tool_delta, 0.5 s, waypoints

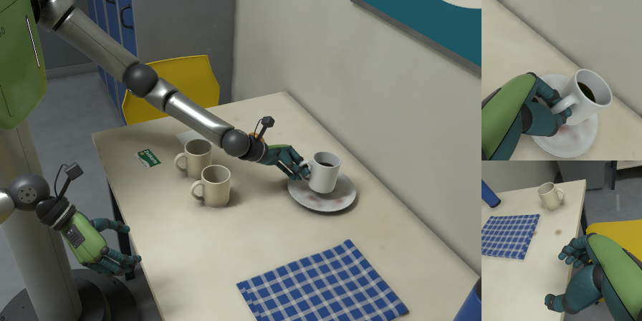R -196 752 632, 62 64 45, 40 24 -89, 60, tips 15 9 124, 21 84 125, 4 84 125, -12 85 122, -28 87 109. L 221 836 983, 77 47 -44, -38 -21 -90, 0, tips 13 -48 121, 21 -49 124, 4 -62 123, -13 -51 120, -27 -55 109. Camera 1671, 3 63 77, 100 -5 0

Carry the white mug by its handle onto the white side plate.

R500500500500500500501t500500500i500500500m500499500r500500500l500500500 L480496510500501501500t513482491i497519490m500505498r501502499l500500500
